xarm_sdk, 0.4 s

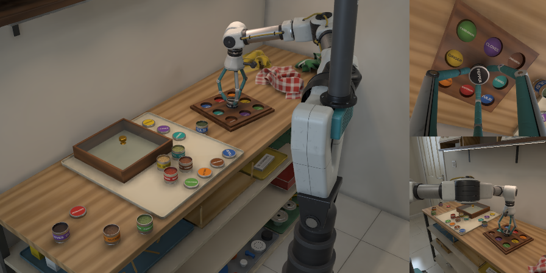R 543 -596 51, 0 1 -100, 38 92 1, 48, tips 0 -28 198, 29 15 199, -25 16 199. Base. Camera -211 1107 1047, 39 -75 -54, -89 -46 0
arm.set_servo_cartesian([542.6, -596.1, 50.8, 179.2, -0.1, 157.4])
arm.set_gripper_position(232)
arm.move_thumb(0.0, -27.6, 198.2)
arm.move_index(29.5, 15.0, 199.4)
arm.move_middle(-25.3, 16.1, 199.1)
base.move(0.0, 0.0, 0.0)

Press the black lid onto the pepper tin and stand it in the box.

arm.set_servo_cartesian([538.1, -582.3, 71.1, 178.9, 0.3, 156.9])
arm.set_gripper_position(261)
arm.move_thumb(0.0, -30.8, 198.2)
arm.move_index(32.0, 16.4, 199.5)
arm.move_middle(-28.9, 17.6, 199.2)
